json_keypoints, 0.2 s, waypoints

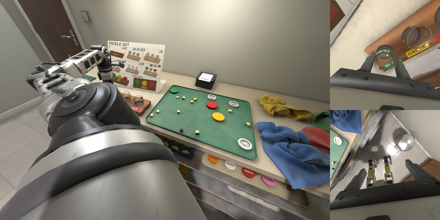R 372 -156 316, 0 0 -100, 0 -100 0, 110. L 77 742 71, 0 0 -100, -17 -98 0, 52. Base. Head 63 42. Camera 79 74 439, 34 66 -67, 89 -46 0
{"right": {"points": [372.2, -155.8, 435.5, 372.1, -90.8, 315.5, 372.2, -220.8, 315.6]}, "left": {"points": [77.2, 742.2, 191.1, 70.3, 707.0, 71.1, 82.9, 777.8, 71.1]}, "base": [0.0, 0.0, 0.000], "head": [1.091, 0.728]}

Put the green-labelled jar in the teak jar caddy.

{"right": {"points": [372.4, -155.3, 435.5, 372.4, -90.4, 315.5, 372.4, -220.4, 315.6]}, "left": {"points": [77.0, 742.3, 179.3, 71.1, 710.6, 59.2, 82.4, 774.5, 59.3]}, "base": [-0.2, 0.1, 0.000], "head": [1.073, 0.725]}
